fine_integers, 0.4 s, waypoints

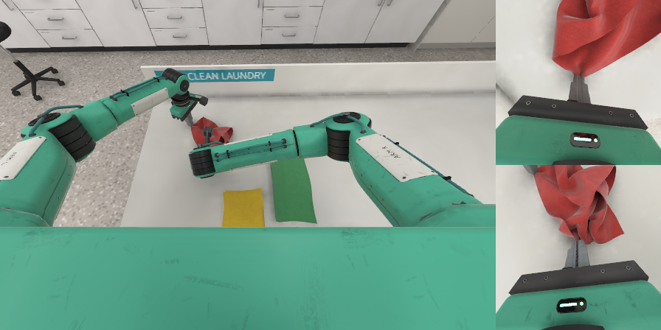R 527 138 828, 56 8 -83, 14 -99 0, 2. L 716 248 814, 0 1 -100, -91 40 0, 0. Base. Head 0 60. Camera 122 1 1492, 50 0 -87, 0 -100 0
52694,13808,82837,-29586,-2059,-9077,181,71589,24815,81376,-17149,26314,88,0,0,0,0,8,10488

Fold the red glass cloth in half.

50542,16965,83248,-30593,-1584,-5627,0,71539,24853,81130,-17156,26323,111,0,-8,22,1,8,10463
